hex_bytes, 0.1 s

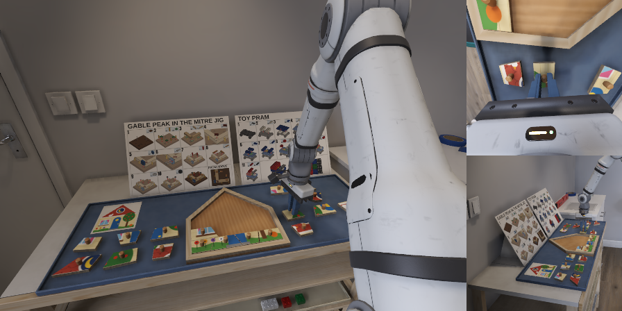R 201 512 575, 0 100 0, -36 0 93, 12. Camera 548, 0 47 89, 100 1 0

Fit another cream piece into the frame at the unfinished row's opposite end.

7F57FB7AF800800800FFF
